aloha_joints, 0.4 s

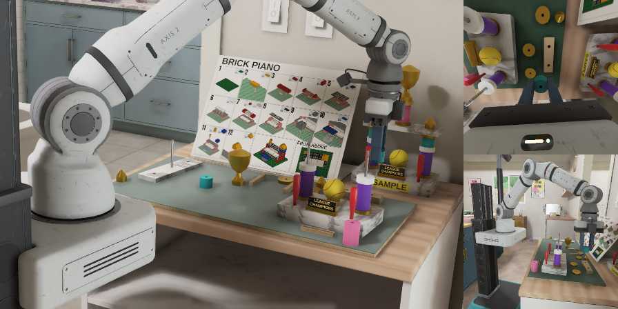R joints 27 46 73 0 59 51, 650 -294 129, 1 0 -100, 98 21 1, 27. Torso joints 485. Base. Camera -814 -917 568, 79 54 -28, 57 -82 5
[0.463, 0.811, 1.282, 0.004, 1.035, 0.892, 0.24, 0.485, 0.000, 0.000, 0.000]

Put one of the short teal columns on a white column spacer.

[0.447, 0.561, 1.560, 0.002, 1.016, 0.918, 0.21, 0.485, 0.000, 0.000, 0.000]
